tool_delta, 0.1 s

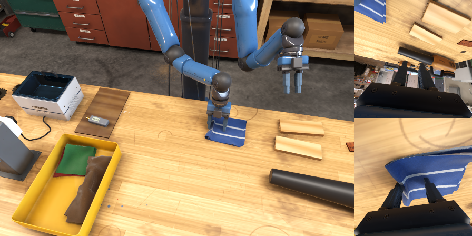R 140 902 667, -4 96 -26, 97 -3 -25, 57. L 401 685 665, 1 71 -71, 100 0 2, 30. Camera 1799, -3 78 62, 100 4 0

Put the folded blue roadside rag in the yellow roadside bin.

R500503501500500500498 L500500500
